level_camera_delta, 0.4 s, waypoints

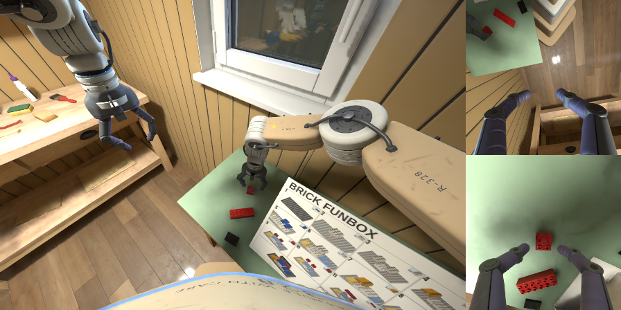R 79 578 341, 0 100 0, 96 0 -28, 46, tips 0 -31 146, 0 31 147. L -251 283 302, 0 100 0, -76 1 -65, 42, tips 0 29 146, 0 -29 146. Base. Head 0 48. Camera 625, 0 75 67, 100 0 0

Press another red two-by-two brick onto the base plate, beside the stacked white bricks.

R501522500500500500485t500507500i500492500 L500500500500500500501i500499500 B500500500 E500501
